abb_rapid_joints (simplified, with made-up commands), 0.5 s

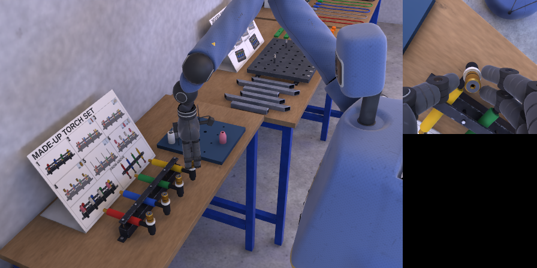R joints 130 18 -111 122 -63 29 64, 576 31 87, 0 0 -100, -63 77 0, 27, tips 0 -25 177, 15 24 178, -15 25 178. Torso joints 506. Base. Camera -79 963 998, 45 -68 -58, -86 -52 -5
MoveAbsJ [130.3,17.8,-111.0,121.6,-63.5,28.6,64.1], v10, fine, tool0;
g_MoveTo 27.3;
Set_thumb [0.0,-25.4,176.7];
Set_index [15.2,24.2,177.9];
Set_middle [-15.2,24.5,178.2];
Set_torso [505.7];
Set_base [0.0,0.0,0.0];

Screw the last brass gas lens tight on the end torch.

MoveAbsJ [133.5,16.3,-114.7,121.4,-59.0,29.8,9.7], v30, fine, tool0;
g_MoveTo 27.6;
Set_thumb [0.0,-25.6,176.7];
Set_index [15.2,23.5,177.8];
Set_middle [-15.2,24.2,178.1];
Set_torso [504.6];
